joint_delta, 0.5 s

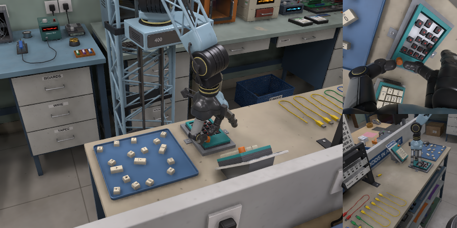R joints 41 46 33 110 -33 37 -94, 656 -143 45, -2 8 -100, -27 96 9, 15, tips 0 -20 156, 30 109 169, 0 18 159, -30 110 168. Torso joints 563. Camera 1317 -691 686, -71 44 -55, 52 86 1

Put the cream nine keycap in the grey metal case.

R556465470501565495576501t500500501i500516488m500500501r500515488
